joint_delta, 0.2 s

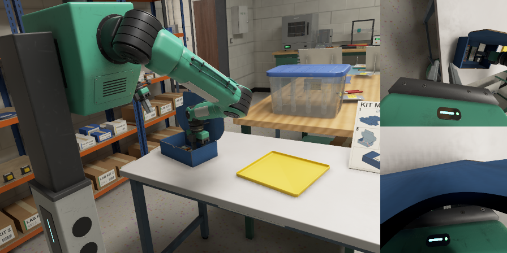R joints 52 16 -90 79 55 -73 76, 530 -22 19, 0 0 -100, -14 -99 0, 56. L joints 75 66 -100 104 91 -49 27, 543 322 197, 13 -36 -92, -14 -93 34, 26. Torso joints 824. Base. Camera -438 -880 590, 70 65 -31, 66 -75 -9

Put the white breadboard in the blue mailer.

R500499500499501499499513
